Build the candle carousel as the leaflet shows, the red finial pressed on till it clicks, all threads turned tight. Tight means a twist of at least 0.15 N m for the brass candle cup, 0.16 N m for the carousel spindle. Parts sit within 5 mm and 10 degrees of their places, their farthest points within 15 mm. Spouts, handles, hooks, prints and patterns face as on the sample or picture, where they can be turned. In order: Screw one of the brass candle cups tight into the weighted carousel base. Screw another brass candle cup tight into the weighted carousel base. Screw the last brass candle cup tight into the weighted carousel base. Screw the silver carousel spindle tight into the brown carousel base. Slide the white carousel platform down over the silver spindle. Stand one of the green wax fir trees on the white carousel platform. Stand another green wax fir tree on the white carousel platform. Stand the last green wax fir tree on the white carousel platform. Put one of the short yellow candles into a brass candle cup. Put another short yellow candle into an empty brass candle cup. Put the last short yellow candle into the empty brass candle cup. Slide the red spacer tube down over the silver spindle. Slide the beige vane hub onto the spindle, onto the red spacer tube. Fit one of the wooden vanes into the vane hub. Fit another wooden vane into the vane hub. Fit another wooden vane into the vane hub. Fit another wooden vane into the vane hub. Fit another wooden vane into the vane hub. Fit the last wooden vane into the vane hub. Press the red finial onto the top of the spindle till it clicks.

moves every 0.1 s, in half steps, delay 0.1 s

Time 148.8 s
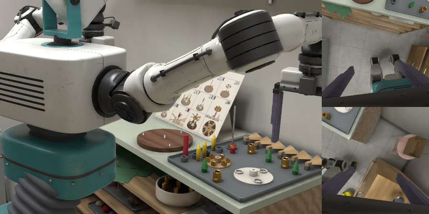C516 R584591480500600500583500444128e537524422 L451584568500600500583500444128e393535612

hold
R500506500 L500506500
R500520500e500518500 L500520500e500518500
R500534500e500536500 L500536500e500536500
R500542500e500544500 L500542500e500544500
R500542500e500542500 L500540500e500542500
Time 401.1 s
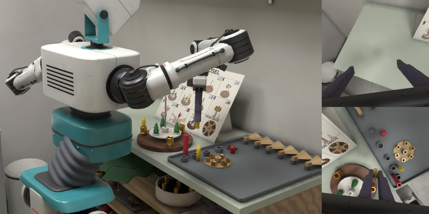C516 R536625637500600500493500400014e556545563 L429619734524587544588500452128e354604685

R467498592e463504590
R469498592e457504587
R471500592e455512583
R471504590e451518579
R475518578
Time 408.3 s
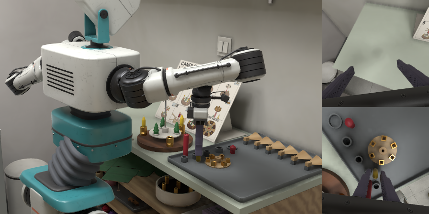C516 R536648608500600500493500400029e561555542 L429619734524587544588500452128e354604685

hold
R500500500498500500494
hold
R500500500500500500494
hold
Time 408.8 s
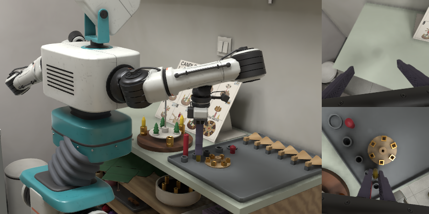C516 R536648608500600500493500400015e561555542 L429619734524587544588500452128e354604685

R500500500500500500495
hold
R500500500500500500495
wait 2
R500488500
R500474500
R500464500
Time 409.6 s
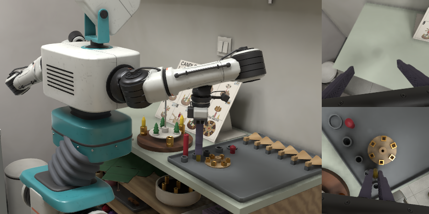C516 R536647608500600500493500400014e561555542 L429619734524587544588500452128e354604685

R500456500
R500446500
R500438500e489470491
R494426506500502500500e488466495
R487418515500504500500e486464507
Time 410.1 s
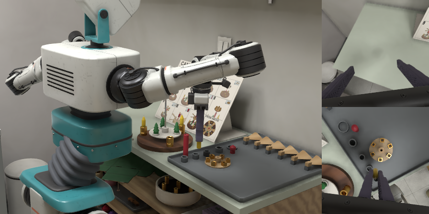C516 R536631609500600500493500400014e559547538 L429619734524587544588500452128e354604685

R470430534500506500500e486462537
R451454553500510500500e484460565
R442486564500512500500e483468585
R438512568500512502500e483482591
R438526570500512502500e480492593
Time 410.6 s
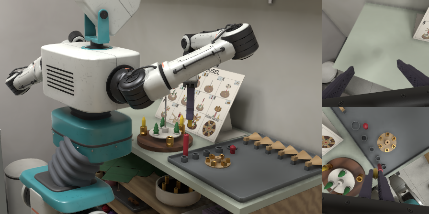C516 R525619621500600499485500401014e554538557 L428619734524587544588500452128e354604685

R440532568502512500500
R449542553502510500500
R464552538502506502500
R483546519
R496534506
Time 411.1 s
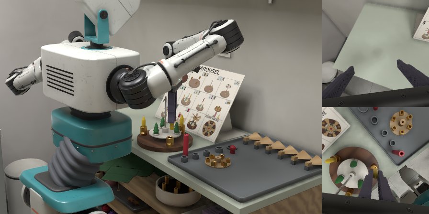C516 R512628635500600499476499403014e550540574 L428619734524587544588500452128e354604685

R500516500
hold
R500500500
hold
R500502500500500500490
R500506500
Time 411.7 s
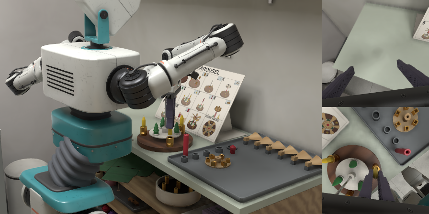C516 R511633636499600500476500403014e550542576 L429619734524587544588500452128e354604685

R500514498500500498500
R500516498
R500514500
R500516500
R500518500
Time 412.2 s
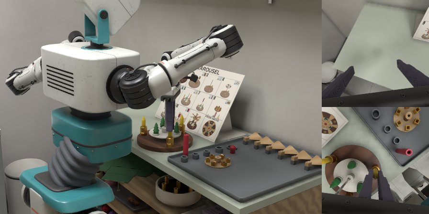C516 R511636636500600500476500403014e550543577 L429619734524587544588500452128e354604685

R500520500
R500522500e500506506
R500522500e500506506
R500518500e500504504
R500514500
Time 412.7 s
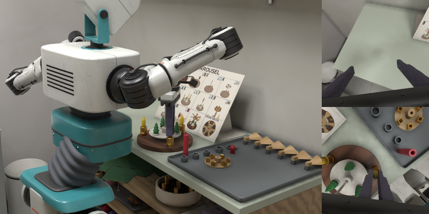C516 R511641636501600500476500403014e551545578 L428619734524587544588500452128e354604685

hold
hold
R500510500
R500506500500500500511
hold
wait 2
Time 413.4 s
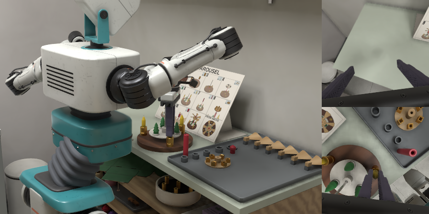C516 R511641636501600500476500403025e550545579 L429619734524587544588500452128e354604685

R500496502
R500486502
R500472500
R502456498
R504446494
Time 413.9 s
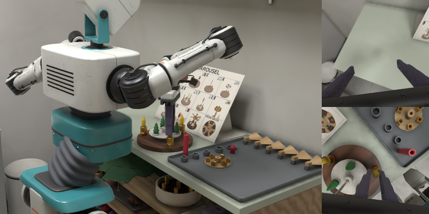C516 R511637636501600500476500403025e550543577 L429619734524587544588500452128e354604685

R515436477
R527432454500500500507
R540452433e519482411
R549480419e520496403
R547508421
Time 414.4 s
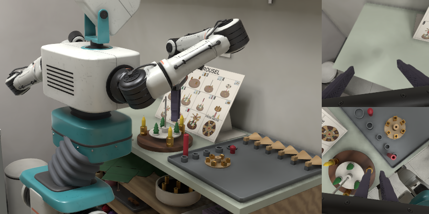C516 R518622624501600501476501403032e554538556 L429619734524587544588500452128e354605685

R538526436
R522534465
R507534488498500500500
R502520498
R500506500
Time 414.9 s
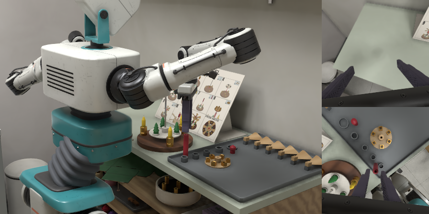C516 R525629612500600500476500403032e557543547 L429619734524587544588500452128e354604685

hold
hold
R500510502
R500522502
R500538500
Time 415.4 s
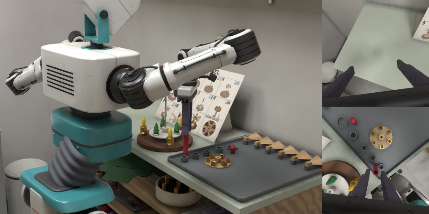C516 R525631613500600500476500403032e557543547 L429619734524587544588500452128e354604685

R500552500
R500552500e505516516
R500542500
R500530500
R500522500
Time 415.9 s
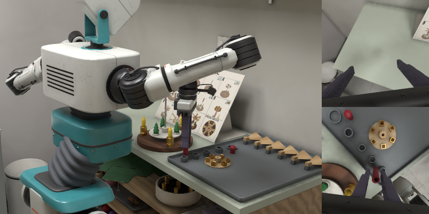C516 R525643613500600500476500403032e559549552 L429619734524587544588500452128e354604685

hold
R500502500
hold
R500500500500500500497
hold
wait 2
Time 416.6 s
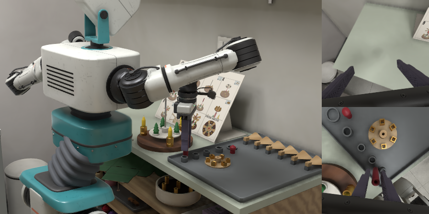C516 R525645613500600500476500403029e559549552 L429619734524587544588500452128e354604685

R500500500500500500497
hold
R500500500500500500497
hold
R500500500500500500497
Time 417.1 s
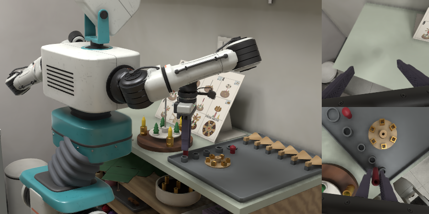C516 R525645613500600500476500403023e559549552 L429619734524587544588500452128e354604685

hold
R500500500500500500497
hold
R500500500500500500497
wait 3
R500486500
R500472500
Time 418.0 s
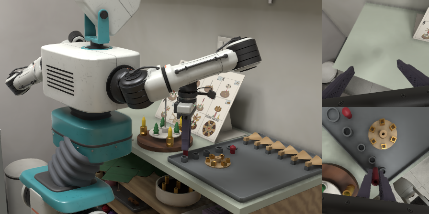C516 R525645613500600500476500403018e559549552 L429619734524587544588500452128e354604685

R500460500
R500452500
R500444502
R498436504e487470491
R493424514e484462499
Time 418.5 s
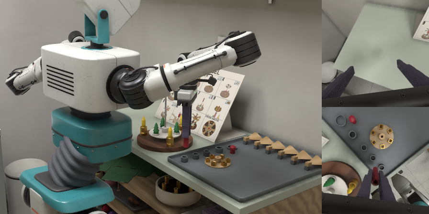C516 R525631613500600500476500403018e558545548 L429619734524587544588500452128e354604685

R488412529e481460513
R483414545e478460533
R475424558e473462552
R470434570e470468566
R469442578e466472574
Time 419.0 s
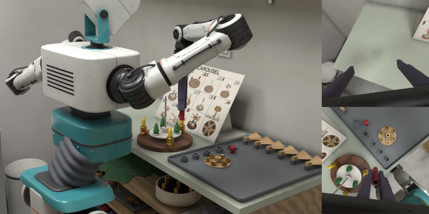C516 R520609624500600500476500403018e552534555 L429619734524587544588500452128e354604685

R469448582e463476576
R467452582e458482575
R467452582e452486573
R469454582e450490571
R471472576e454498567
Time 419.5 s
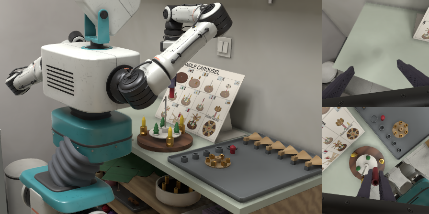C516 R510593649500600499476499403018e538527580 L429619734524587544588500452128e354604685

R474496564e463506556
R486516537
R497524512
R500518500
hold
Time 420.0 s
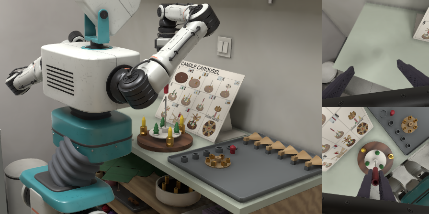C516 R507596658500600500476500403018e533529588 L429619734524587544588500452128e354604685

hold
hold
R500508500
R500516500
R500522500
R500526500
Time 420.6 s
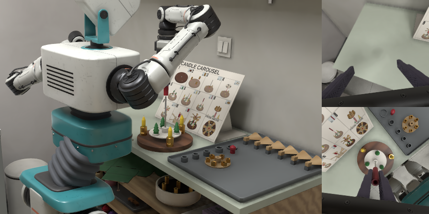C516 R507598658500600500476500403018e534530588 L429619734524587544588500452128e354604685

R500542500
R500560500
R500570500e509520510
R502570500
R500570500
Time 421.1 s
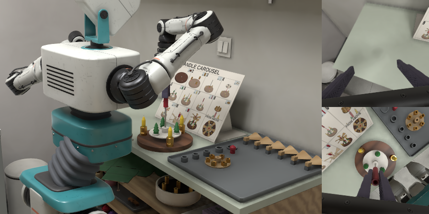C516 R507613658500600500476500403018e537536591 L429619734524587544588500452128e354604685

R500570500
R500556500
R500540500
R500528500
R500520500
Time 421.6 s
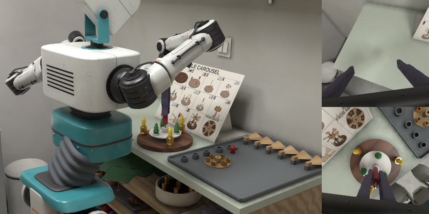C516 R507628658500600500476500403018e539542593 L429619734524587544588500452128e354604685

R500510500
hold
hold
R500500500500500500509
hold
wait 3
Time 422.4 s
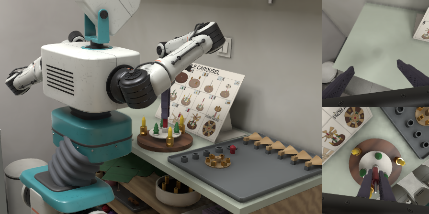C516 R507630658500600500476500403027e539543593 L429619734524587544588500452128e354604685

hold
R500494500e494490500
R500480500
R500466500
R500454500
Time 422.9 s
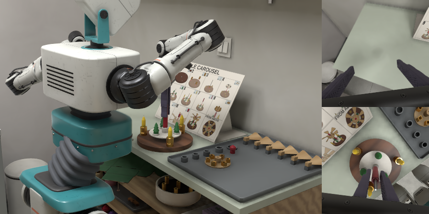C516 R507626658500600500476500403027e538540593 L429619734524587544588500452128e354604685

R500438502
R500420500
R507414490500502500500
R523424475500504500500e502464464
R540458458498506500500
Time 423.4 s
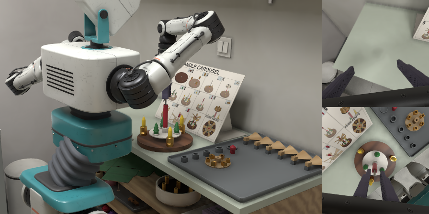C516 R509606656500600500475501403027e538532586 L428619734524587544588500452128e354604685

R551506441498510500500
R558540432500510500500
R560550432500510500500
R558548432498510500500e540516431
R558548432498510500500e534516432
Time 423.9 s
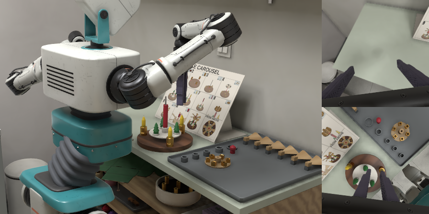C516 R524614638500600500466500406027e550535568 L429619734524587544588500452128e354604685

R560548432500510500500e532522430
R560550432500510500500e528526428
R558550434500510500500
R558548434498510500500
R558548432498510500500
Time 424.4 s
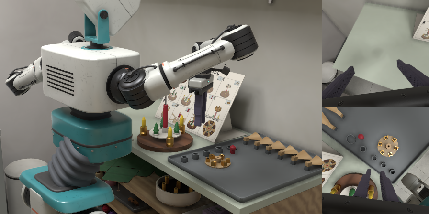C516 R541628619500600500457500410027e557543548 L429619734524587544588500452128e354605685

R558548432500510500500
R552552439500510498500e506530440
R541562453498508498500e508534459
R526558470e509538479
R511544487500502500500e508534492
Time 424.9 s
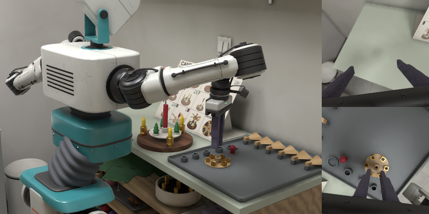C516 R553643605500600500450500413027e560553533 L429619734524587544588500452128e354605685

R502526498
R500510500
hold
hold
R500512502
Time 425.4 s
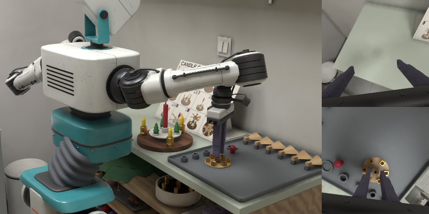C516 R553647604500600500450500414027e561556533 L429619734524587544588500452128e354604685

R500526502
R500530500
R500526500
R498514500
R498504500
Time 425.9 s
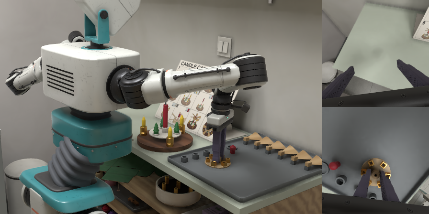C516 R553653604500600500450500414027e561558534 L429619734524587544588500452128e354604685

R500500500
R500500500500500500495
hold
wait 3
R500500500500500500495
hold
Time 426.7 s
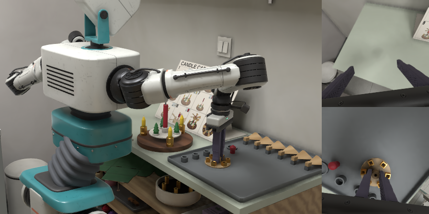C516 R553653604500600500450500414022e561558535 L429619734524587544588500452128e354604685

hold
hold
R500500500500500500495
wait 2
R500486500
R500470500
R500452502
R498436504
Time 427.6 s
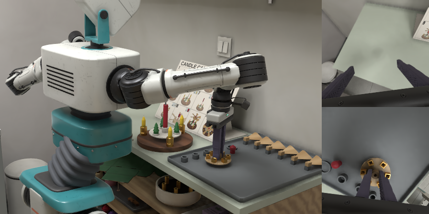C516 R553648604500600500450500414021e561557534 L429619734524587544588500452128e354604685

R491420511e490464501
R483408519500498500500e489456511
R472410532498496500500e490454529
R462418542498494500500
R453428555500494500500
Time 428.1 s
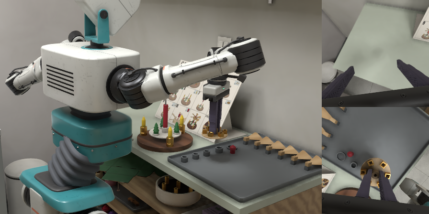C516 R548625610500600500452500412021e558548535 L429619734524587544588500452128e354604685

R446440563500494500500
R440452568500492500500
R436460572502492500500e476466576
R436462574502492502500e473468578
R436462574502492502500e469474578
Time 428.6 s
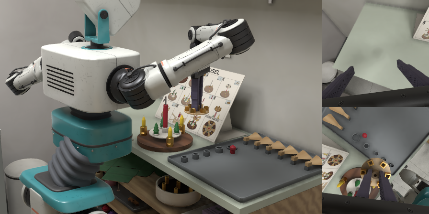C516 R531609631500600500459500409021e552535559 L429619734524587544588500452128e354604685

R436464572500492500500e465480578
R436464572500492500500e461482577
R438464572502492500500e454484573
R438468572502492500500e450488571
R444484565502492500500e456498565
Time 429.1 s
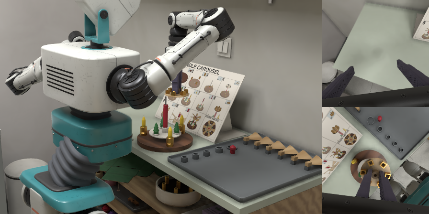C516 R515601649500600499465500406021e543531577 L429619734524587544588500452128e354604685

R453506555e465506554
R474522532502498502500e484510531
R493528510
R500518500
hold
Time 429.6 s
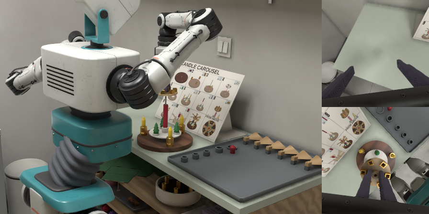C516 R506604658499600500468500405021e536533589 L429619734524587544588500452128e354604685

hold
R502500500
hold
hold
R500506500
R500514500
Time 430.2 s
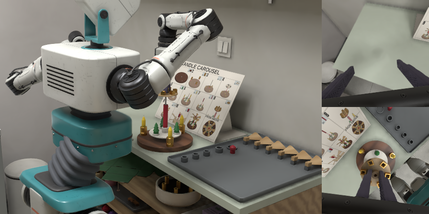C516 R507604658499600500468500405021e536533589 L429619734524587544588500452128e354604685

R500516498
R500514498
R500522500
R500530500
R500528500
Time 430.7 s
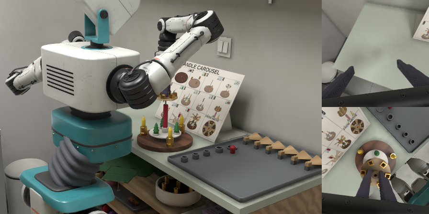C516 R506610658499600500468500405021e537535590 L429619734524587544588500452128e354604685

R500522500
R500518500
R500514500
hold
hold
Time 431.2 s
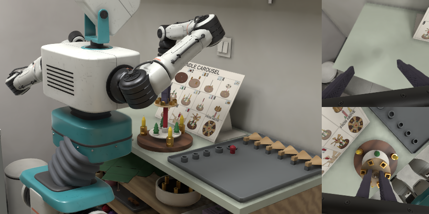C516 R506615658499600500468500405021e538537590 L429619734524587544588500452128e354604685

R500502500500498500510
R500502500500498500507
hold
hold
hold
